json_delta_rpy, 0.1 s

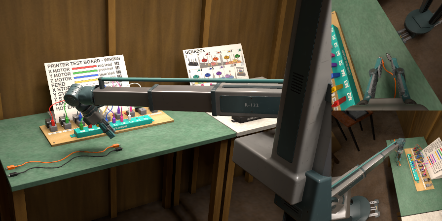R 690 429 887, -18 -60 -78, -91 41 -10, 23. Base. Camera -798 1046 1691, 79 -47 -40, -49 -87 4

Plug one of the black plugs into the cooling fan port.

{"arm": {"position": {"x": -3.5, "y": -3.6, "z": -3.2}, "rotation": {"roll": -2.9, "pitch": 2.4, "yaw": 5.7}}}
